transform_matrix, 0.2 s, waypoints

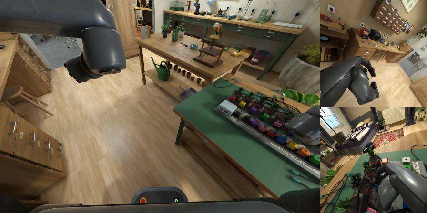R 381 -675 78, 69 -45 -56, -68 -67 -30, 0, tips 16 34 107, 25 55 108, 6 45 63, -14 42 56. L 507 242 345, 90 19 -40, 31 -91 27, 5, tips 17 -31 108, 25 -61 109, 6 -44 75, -13 -40 66. Base. Head -1 47. Camera 129 -2 525, 68 -2 -74, -3 -100 0
right matrix: 0.246 -0.677 0.694 0.381 -0.588 -0.673 -0.448 -0.675 0.770 -0.298 -0.564 0.078; gripper: 0.000; thumb: 0.016 0.034 0.107; index: 0.025 0.055 0.108; middle: 0.006 0.045 0.063; ring: -0.014 0.042 0.056
left matrix: 0.309 0.310 0.899 0.507 0.366 -0.911 0.188 0.242 0.878 0.271 -0.395 0.345; gripper: 0.005; thumb: 0.017 -0.031 0.108; index: 0.025 -0.061 0.109; middle: 0.006 -0.044 0.075; ring: -0.013 -0.040 0.066
base: 0.000 0.000 0.000
head: -0.026 0.828

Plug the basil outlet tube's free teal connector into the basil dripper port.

right matrix: 0.248 -0.677 0.693 0.381 -0.590 -0.673 -0.447 -0.676 0.769 -0.297 -0.566 0.076; thumb: 0.019 0.043 0.103; index: 0.024 0.047 0.104; middle: 0.006 0.045 0.064; ring: -0.014 0.043 0.057
left matrix: 0.310 0.310 0.899 0.508 0.366 -0.911 0.188 0.241 0.878 0.271 -0.396 0.344; gripper: 0.004; thumb: 0.017 -0.032 0.107; index: 0.026 -0.061 0.109
